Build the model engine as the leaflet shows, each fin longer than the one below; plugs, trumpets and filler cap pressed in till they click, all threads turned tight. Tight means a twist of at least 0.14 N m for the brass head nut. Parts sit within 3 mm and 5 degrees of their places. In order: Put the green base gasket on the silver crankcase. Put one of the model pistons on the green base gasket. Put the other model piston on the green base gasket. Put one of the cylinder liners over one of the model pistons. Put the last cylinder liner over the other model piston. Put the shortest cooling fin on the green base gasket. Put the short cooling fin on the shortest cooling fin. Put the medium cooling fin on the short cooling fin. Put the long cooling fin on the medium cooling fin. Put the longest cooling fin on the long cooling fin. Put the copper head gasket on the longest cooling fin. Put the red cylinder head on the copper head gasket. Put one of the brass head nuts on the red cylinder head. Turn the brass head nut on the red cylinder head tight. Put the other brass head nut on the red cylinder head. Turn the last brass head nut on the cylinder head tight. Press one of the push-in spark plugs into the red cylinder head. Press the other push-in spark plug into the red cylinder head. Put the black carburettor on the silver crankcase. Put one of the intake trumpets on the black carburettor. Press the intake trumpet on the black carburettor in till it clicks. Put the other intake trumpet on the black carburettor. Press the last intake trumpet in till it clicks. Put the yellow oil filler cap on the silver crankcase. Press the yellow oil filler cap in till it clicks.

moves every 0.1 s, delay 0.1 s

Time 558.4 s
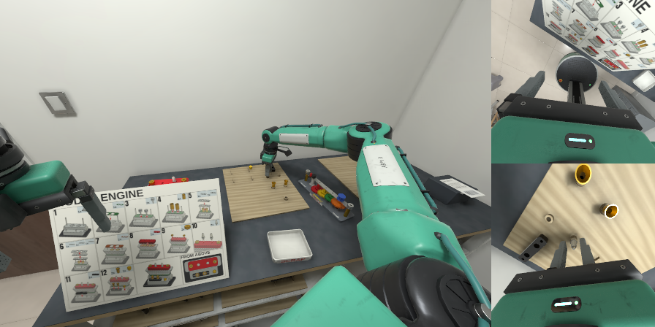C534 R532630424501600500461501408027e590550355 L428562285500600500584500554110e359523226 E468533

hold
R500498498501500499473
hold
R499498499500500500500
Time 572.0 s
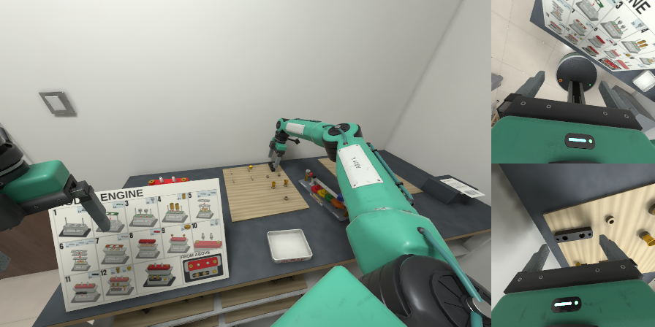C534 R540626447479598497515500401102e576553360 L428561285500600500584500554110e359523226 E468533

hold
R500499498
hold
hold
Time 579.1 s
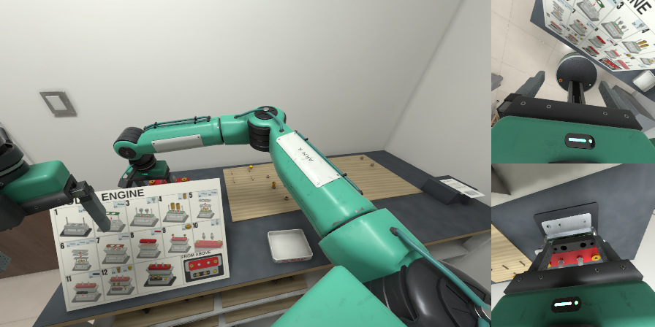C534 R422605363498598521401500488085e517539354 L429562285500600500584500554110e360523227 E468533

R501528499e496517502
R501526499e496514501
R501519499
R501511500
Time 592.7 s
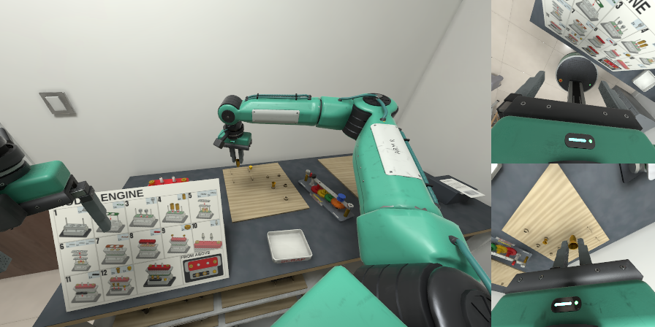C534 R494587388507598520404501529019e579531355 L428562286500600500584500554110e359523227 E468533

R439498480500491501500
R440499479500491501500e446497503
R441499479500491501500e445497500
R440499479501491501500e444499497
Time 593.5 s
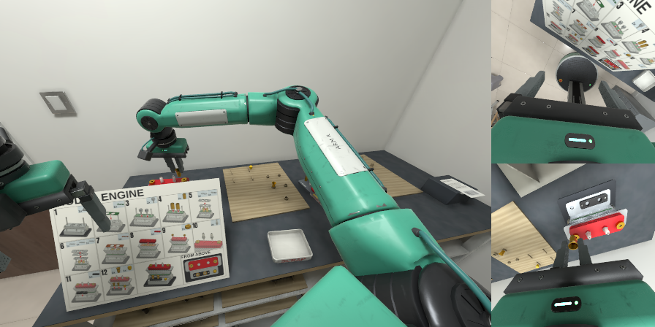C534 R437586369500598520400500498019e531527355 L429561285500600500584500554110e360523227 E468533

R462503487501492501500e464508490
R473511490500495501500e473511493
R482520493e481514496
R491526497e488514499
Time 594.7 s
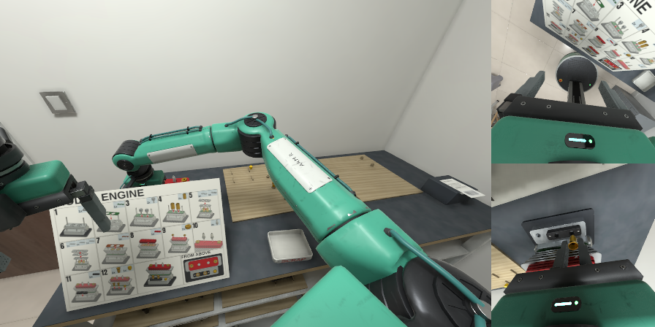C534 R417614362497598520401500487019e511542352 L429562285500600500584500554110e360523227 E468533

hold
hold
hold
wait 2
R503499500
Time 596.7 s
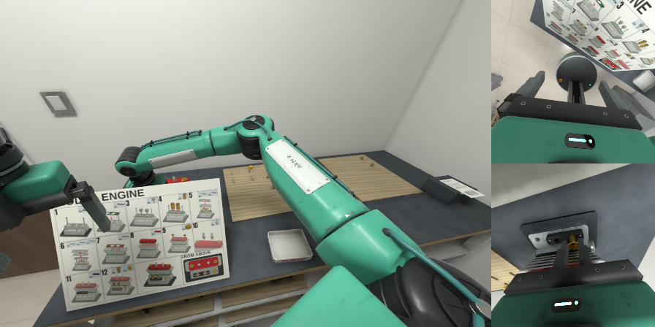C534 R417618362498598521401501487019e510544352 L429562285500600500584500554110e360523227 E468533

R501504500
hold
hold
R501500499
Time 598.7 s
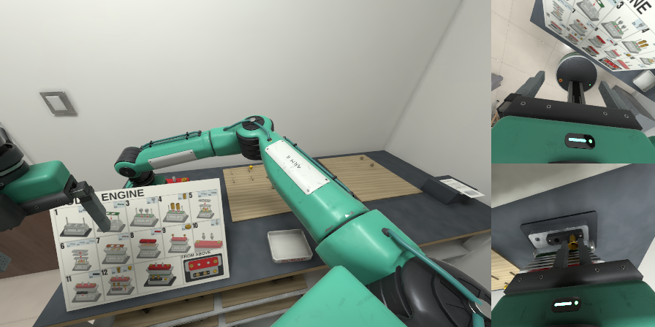C534 R417618362498598522401501487019e510545352 L429562285500600500584500554110e360523227 E468533

hold
R501500499
R502496499
hold
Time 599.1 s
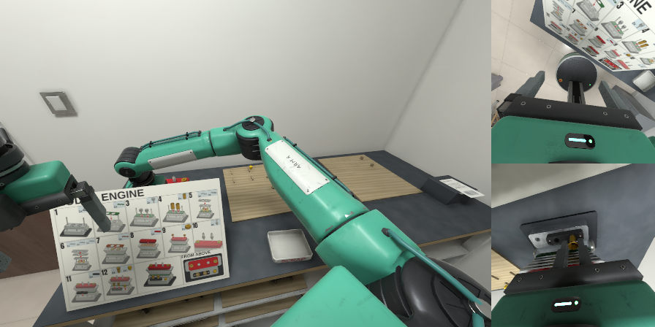C534 R417618362498598522401501487019e510545352 L428562286500600500584500554110e359523227 E468533

R501496500
hold
hold
hold
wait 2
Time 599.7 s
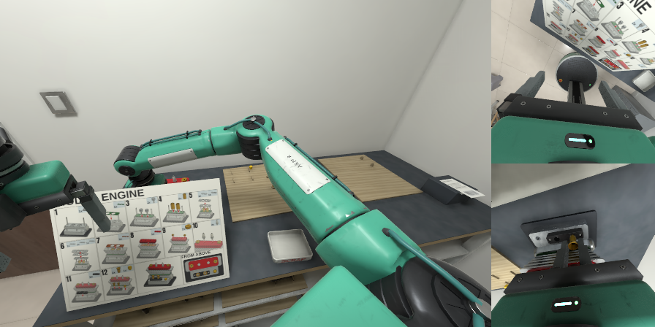C534 R417617362498598521401501487019e510544352 L429562285500600500584500554110e360523227 E468533

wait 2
R501501499
R501504500
R502505500
R502503500
R502504500
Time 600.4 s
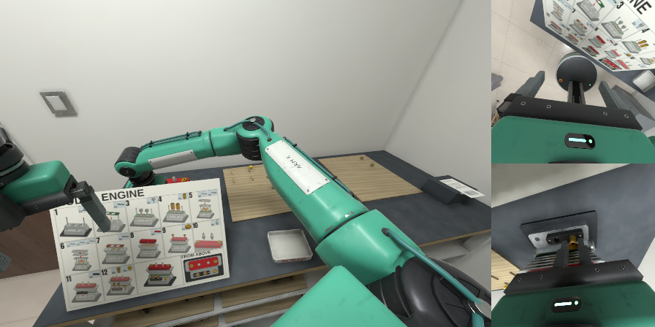C534 R417618362498598522401501487019e510545352 L429562285500600500584500554110e360523227 E468533

hold
hold
R502500499
R502496499e499498499
Re500497499
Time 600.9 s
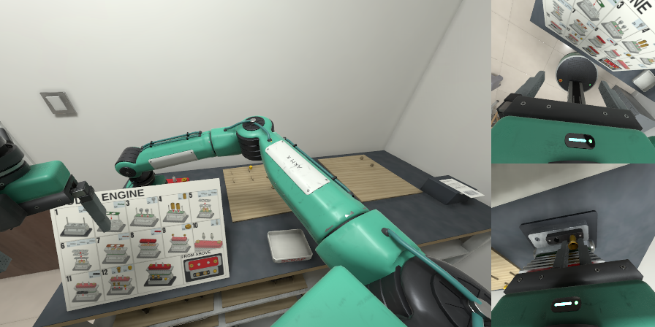C534 R417618362498598522401501487019e510545352 L428562286500600500584500554110e360523227 E468533

R501496499
hold
R501499500
hold
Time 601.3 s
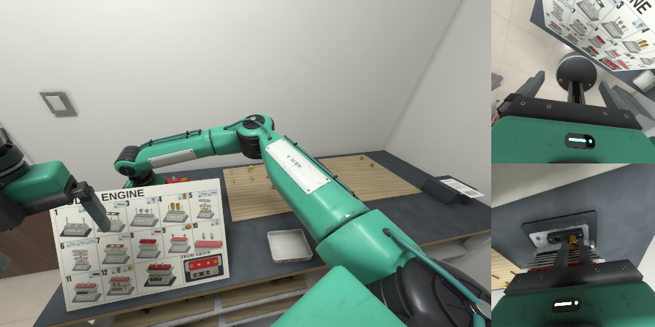C534 R417617362498598521401501487019e510544352 L429562285500600500584500554110e360523227 E468533

hold
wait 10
R501501500
R500503501
R500504501
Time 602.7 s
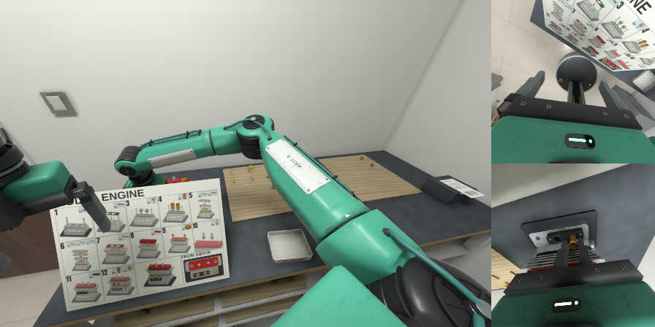C534 R417618362498598521401501487019e510544352 L429562285500600500584500554110e360523227 E468533

R501504500
hold
hold
hold
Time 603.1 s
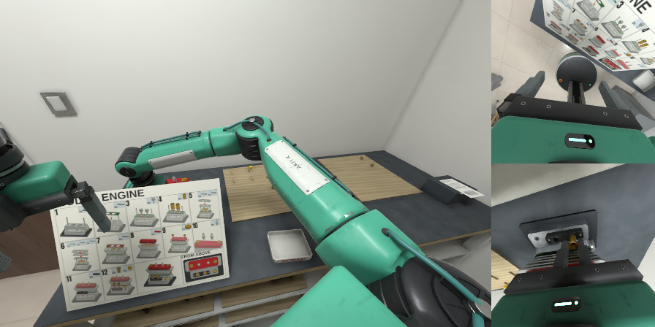C534 R417619363498598522401501487019e510545352 L429562285500600500584500554110e359524227 E468533

R501499499
R501496499
R501495499
hold
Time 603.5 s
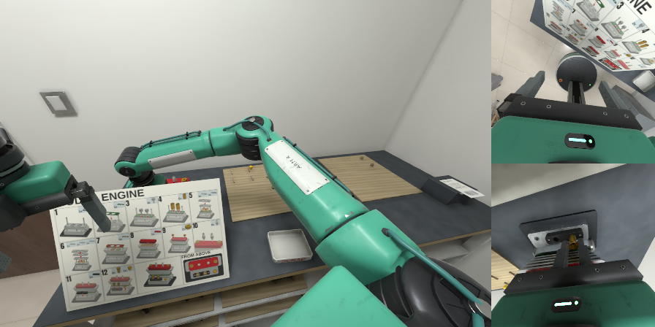C534 R417618363499598521401501487019e510545352 L429562285500600500584500554110e360523227 E468533

hold
hold
hold
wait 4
R502501499
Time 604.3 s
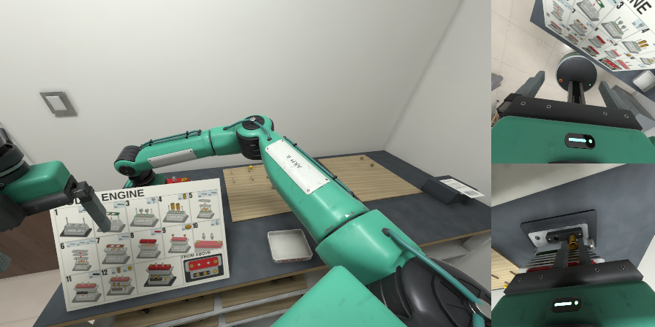C534 R417618363498598521401501487019e510544352 L429562285500600500584500554110e360523227 E468533

R502503499
R502504499
R501503499
R501503499
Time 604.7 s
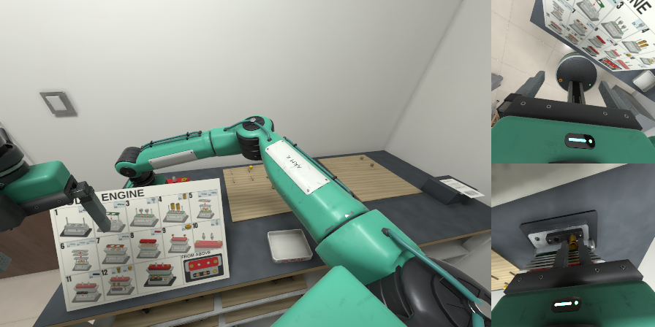C534 R417619363498598522401501487019e510545352 L429562285500600500584500554110e360523227 E468533

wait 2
R501499499
R501496499
R501495500
hold
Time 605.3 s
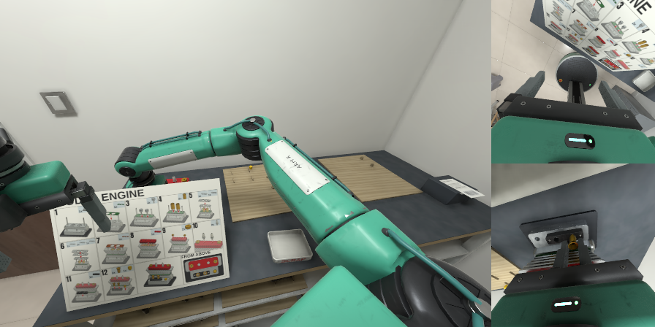C534 R417618363498598521401501487019e510545352 L428562285500600500584500554110e360524227 E468533

hold
hold
hold
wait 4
R501501499
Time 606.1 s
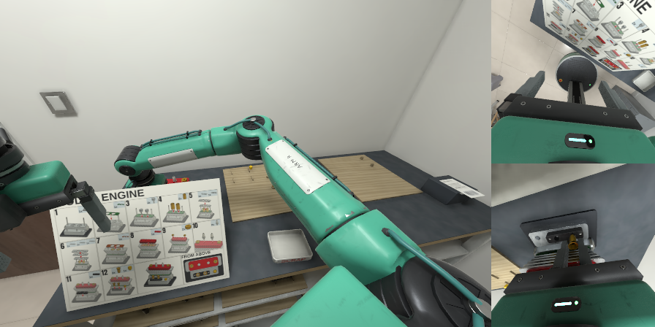C534 R417617363498598521401501487019e510544352 L429562285500600500584500554110e360523227 E468533

R501503499
R501504499
R501504499
hold
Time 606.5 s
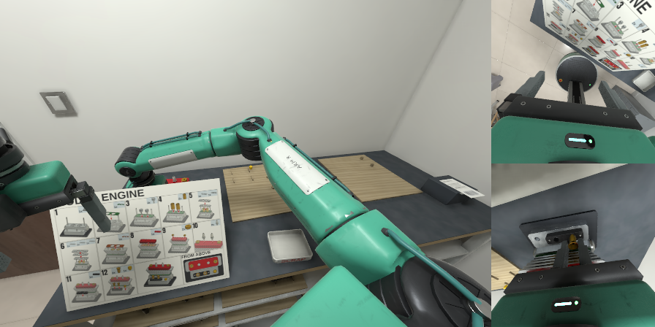C534 R417619363498598522401501487019e510545352 L429562285500600500584500554110e360523227 E468533

hold
hold
R501499499e499500499
R501496499e500498499
R501495499e499498499
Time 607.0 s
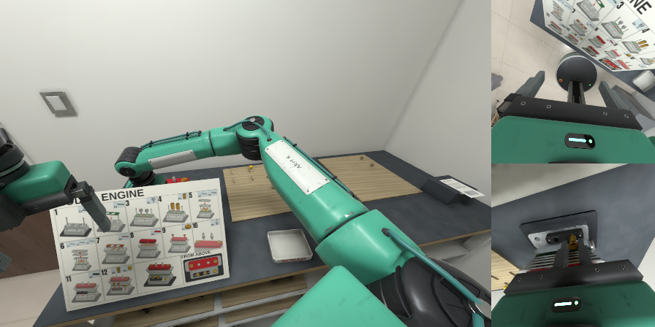C534 R417618362498598521401501487019e510545352 L428562285500600500584500554110e360523227 E468533

Re499499499
hold
hold
hold
hold
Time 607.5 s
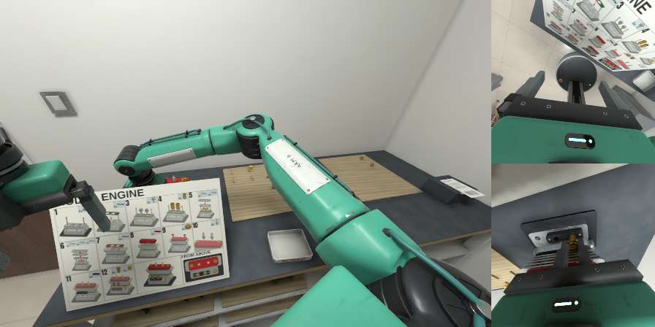C534 R417617362498598521401501487019e510543352 L429561285500600500584500554110e360523227 E468533

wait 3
R506499502
R510499504
R512499504
R511500504
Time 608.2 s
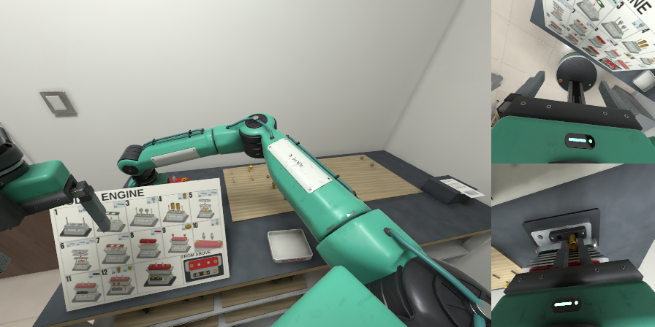C534 R419617364498598521401501487019e512543353 L429561285500600500584500554110e360523227 E468533

R507502502
R503503500
R502502498
R502501496
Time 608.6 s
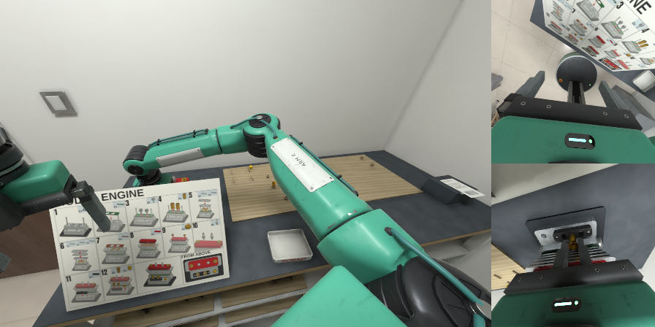C534 R422618364498598521401501487019e514544354 L429561285500600500584500554110e360523227 E468533

hold
hold
hold
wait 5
R497497498
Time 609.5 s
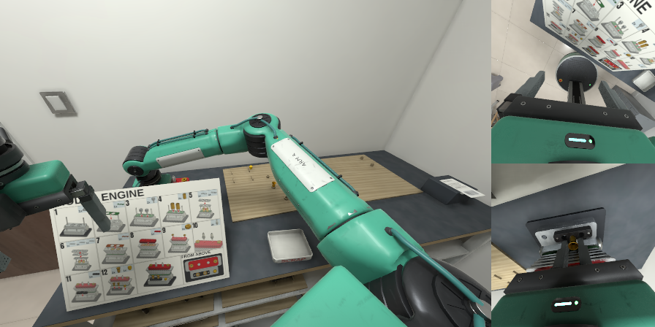C534 R422618364498598522401501487019e515544354 L429561285500600500584500554110e360523227 E468533

R493495497
R490496497
R490498497
R494499498
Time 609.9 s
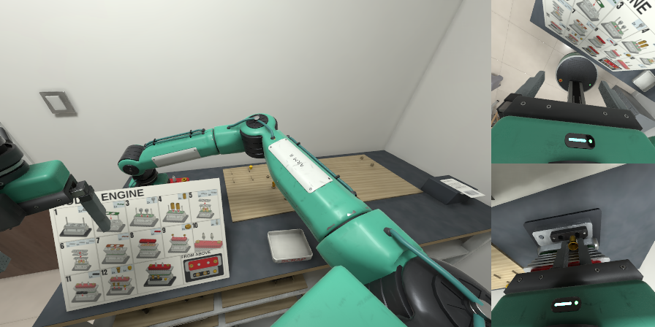C534 R419617363499598521401501487019e512544353 L429561285500600500584500554110e360523227 E468533

hold
hold
hold
hold
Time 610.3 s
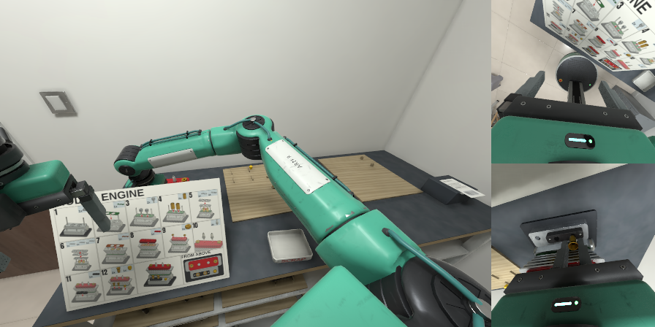C534 R417617363498598521401501487019e510544352 L429561285500600500584500554110e360523227 E468533

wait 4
R501500500
R501502500
R501504500
R501503500
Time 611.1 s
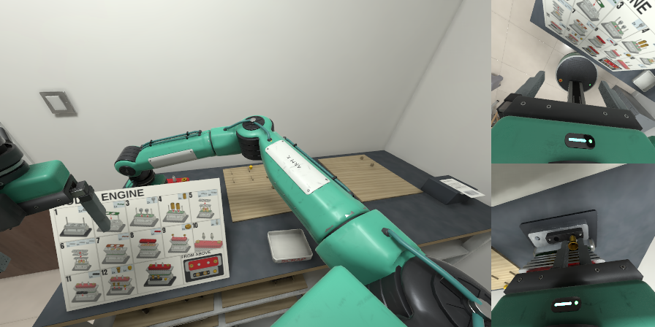C534 R417618363498598521401501487019e510545352 L429561285500600500584500554110e360523227 E468533

R501501499500500501500
Re499498499
hold
hold
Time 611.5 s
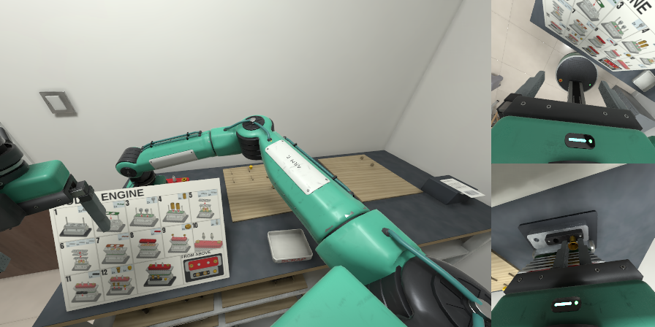C534 R417619363498598521401500487019e510544352 L429561285500600500584500554110e360523227 E468533

R502501500
R502503500500500500510
hold
hold
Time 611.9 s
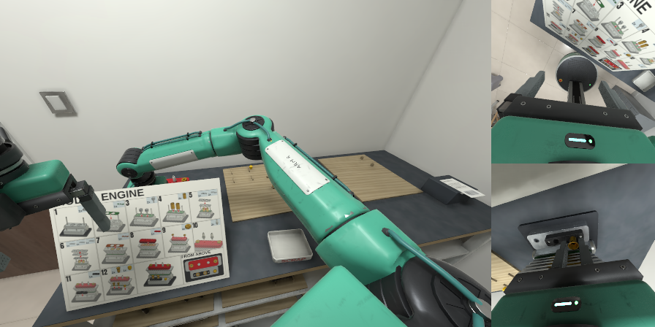C534 R417620363498598521401501487029e510545352 L429561285500600500584500554110e360523227 E468533

hold
R501498500
R500494502
R500490503
R501489503
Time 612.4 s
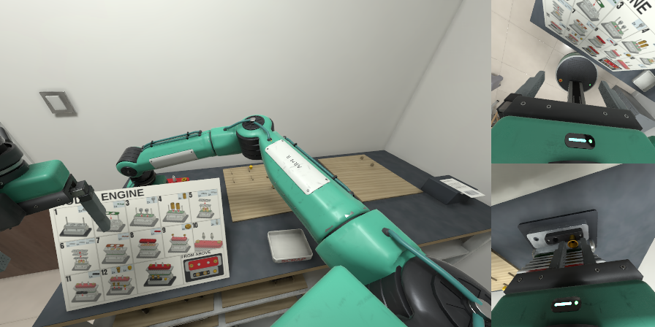C534 R417618363498598521401500487029e510544352 L429561285500600500584500554110e360523227 E468533

R501491503
R501495502
hold
R501499500
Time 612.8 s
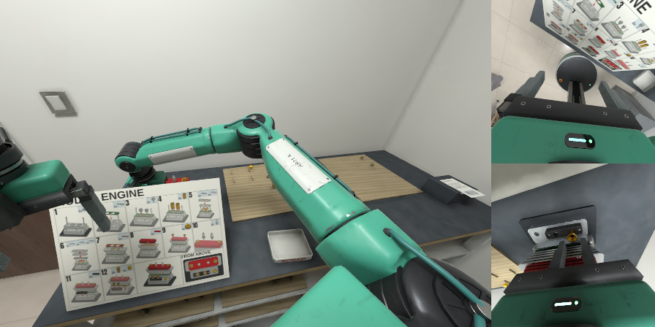C534 R417616365498598521401501487029e510543352 L429561285500600500584500554110e360523227 E468533

R501499500500500500483
R501499499
hold
hold
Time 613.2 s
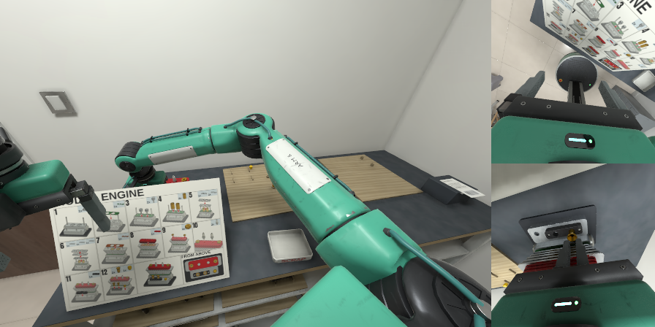C534 R417616365498598521401501487012e510543352 L429561285500600500584500554110e360523227 E468533

R501501500
R501504500
R501507499
R502508499
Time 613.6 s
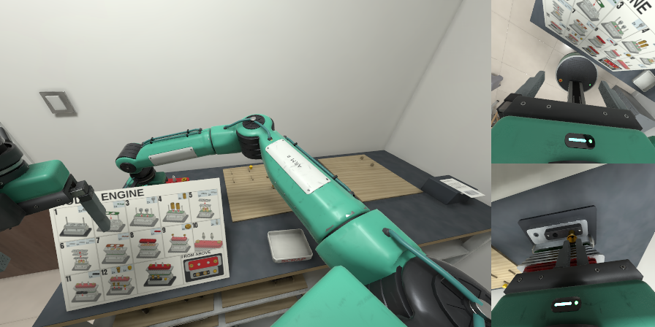C534 R417617365498598521401501487012e510544352 L429561285500600500584500554110e360523227 E468533

R502507500
R502510500
R501511501
hold
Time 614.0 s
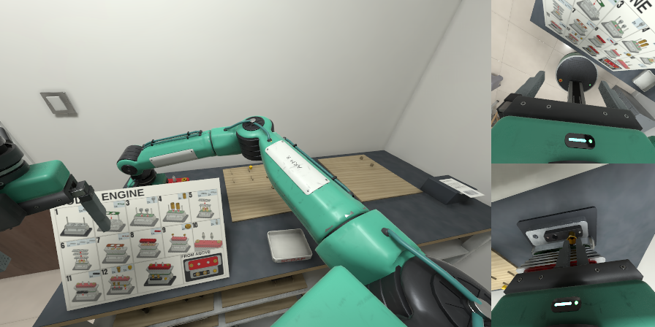C534 R416618365497598522401500487012e510545353 L428561286500600501584500554110e359523227 E468533

hold
R502506500
R502502500
R502499500
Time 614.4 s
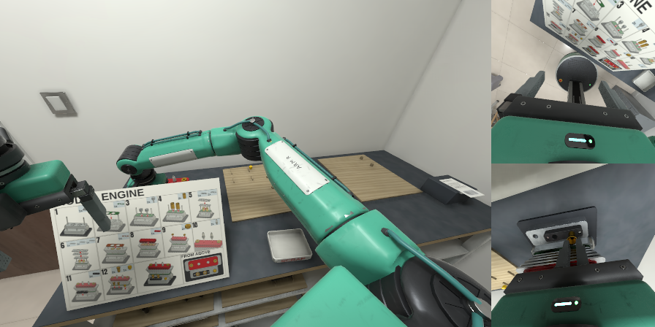C534 R416618365498598521401501487012e510545352 L428562286500600500584500554110e359523227 E468533

R502496500500500500517
hold
R501497499
hold
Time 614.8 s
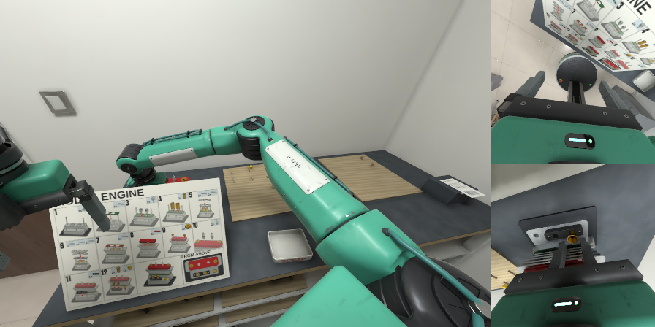C534 R417617365498598521401501487029e510545352 L429561285500600500584500554110e360523227 E468533

hold
R501502498
R502505495
R502506495e497501499
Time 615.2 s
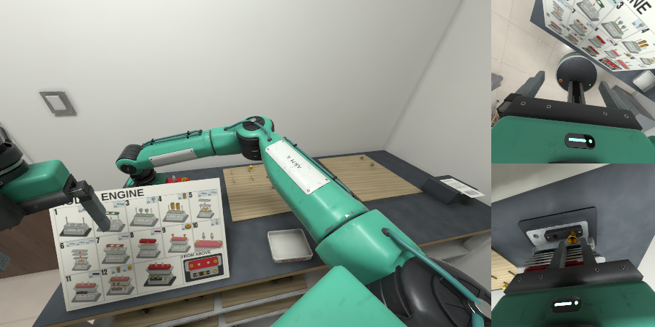C534 R417618364498598521401501487029e510545352 L429561285500600500584500554110e360523227 E468533

R502505496
hold
hold
R501499500500500500471
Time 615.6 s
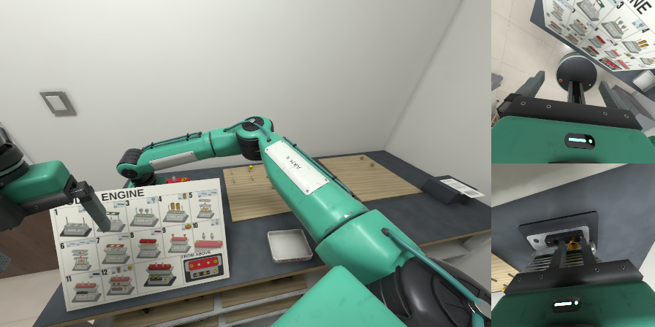C534 R417620363498598521401501487029e510545352 L429562285500600500584500554110e360523227 E468533

hold
hold
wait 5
R501498499
R501496499
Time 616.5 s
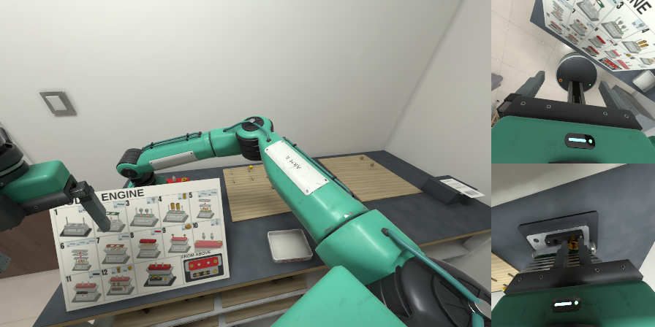C534 R417620363498598521401501487019e510545352 L429562285500600500584500554110e360523227 E468533

hold
hold
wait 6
R501501499
R501502500500500500514
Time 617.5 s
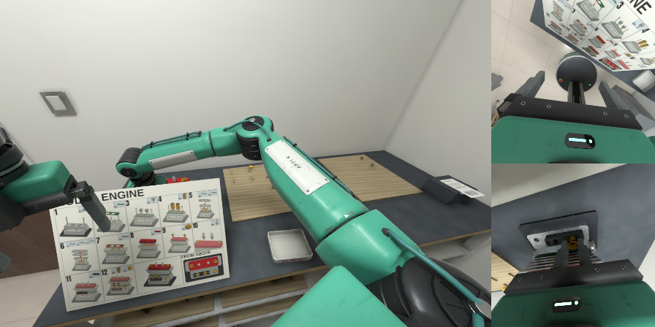C534 R417619363498598521401501487019e510545352 L429562285500600500584500554110e360523227 E468533

hold
R501500499
hold
R502498499
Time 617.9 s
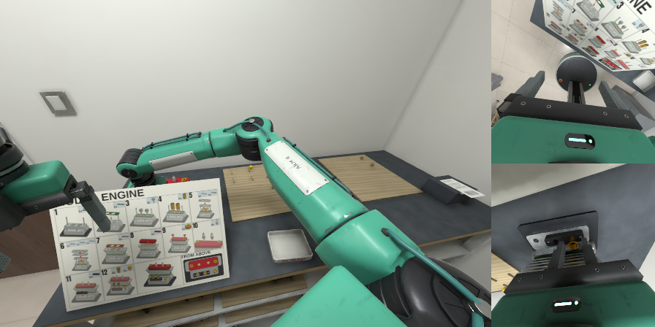C534 R417620363498598521401501487033e510545352 L429562285500600500584500554110e360523227 E468533

R502492500
R501484500
R500473499
R500463499
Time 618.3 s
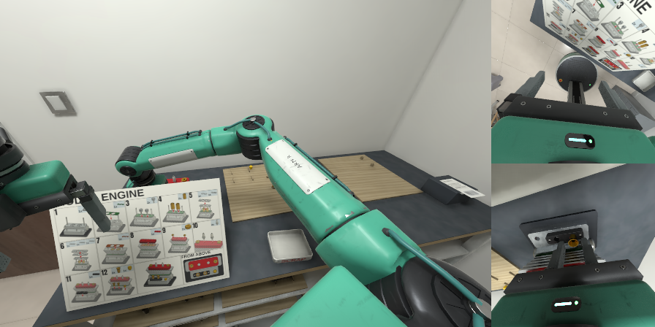C534 R417617363498598521401501487033e510544352 L429562285500600500584500554110e360523227 E468533

R501451499e502476495
R506447500500500500504e506473495
R524460506500503500500e522479503
R545479514500506500500e540488512
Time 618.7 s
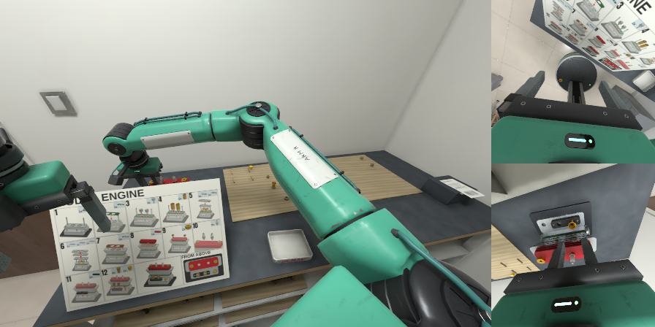C534 R418597363498598521401501487037e513534350 L429562285500600500584500554110e360523227 E468533

R557492520500507501500e550495516
R560498520500507500500e553498514
R560499519500507500500e553500511
R559500518499507500500e552500507
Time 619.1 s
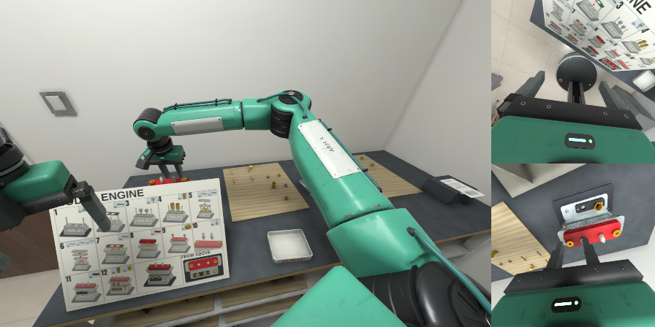C534 R436592369499598522400500496037e534529356 L429562285500600500584500554110e360523227 E468533

R559500519499508499500
R559500519500508499500
R559500519500508500500
R559501518500508500500e550506496
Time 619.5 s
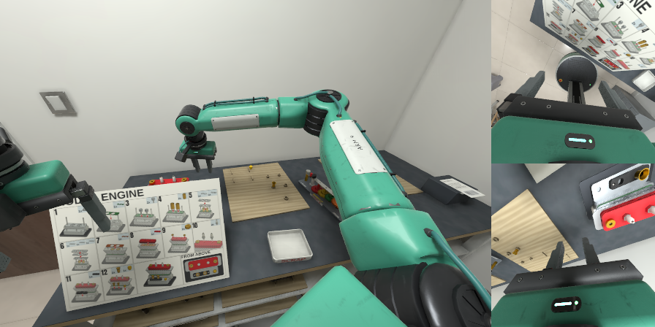C534 R465592379502598521400500508037e558530358 L428561285500600500584500554110e359523227 E468533

R559502518500508500500e548505493
R558503518500509500500e546509492
R558505519500508500500e544512490
R558509519500507499500e543513488
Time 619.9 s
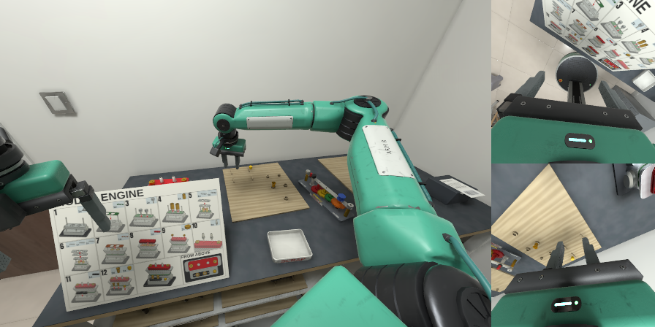C534 R491593388503598521402499521037e581533355 L428562285500600500584500554110e359523227 E468533

R556512518500506499500e540515487
R555515517500505500500e538517486
R554520517500505500500e535518485
R551524516500506500500e530519486
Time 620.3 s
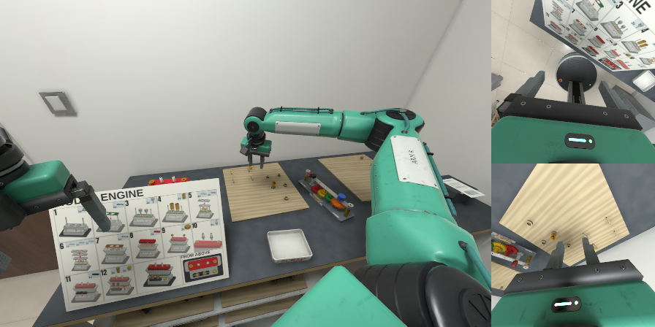C534 R516599397505598520405499530037e600540349 L428562286500600500584500554110e359523227 E468533

R543527513500506500500e522517489
R532530510500504500500e515513492
R518530505501502499500
R507527501501501499500
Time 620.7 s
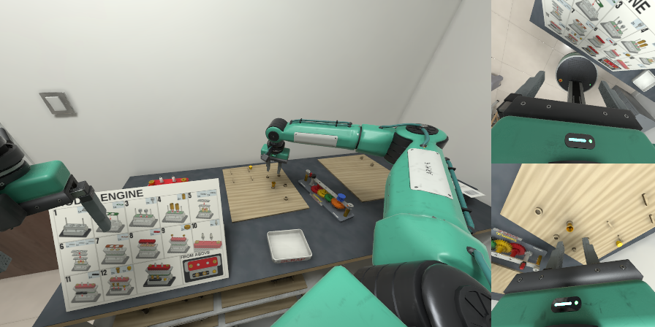C534 R535611403506598519407499537037e611548343 L428562286500600500584500554110e359524227 E468533

R500519499
R499512499
R500505498
hold
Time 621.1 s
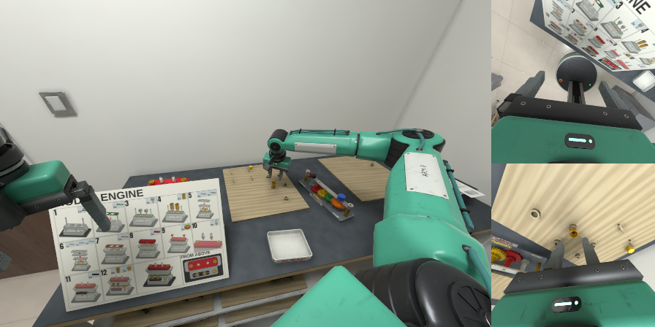C534 R537621404508598520408499538037e611550344 L428562286500600500584500554110e359523227 E468533

hold
R499498499
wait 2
R499499499
R498498498
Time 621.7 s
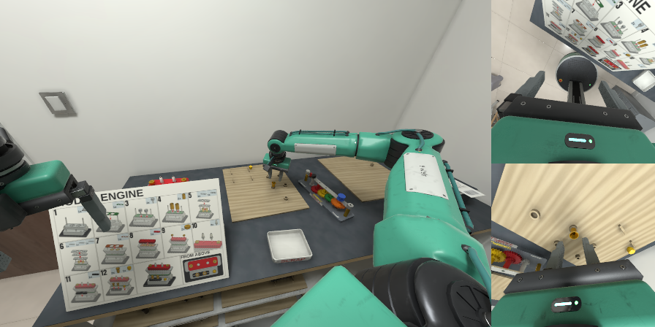C534 R537621404507598520408499538037e612550344 L428562286500600500584500554110e359523227 E468533

hold
hold
R500499499
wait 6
R499505499500500499500
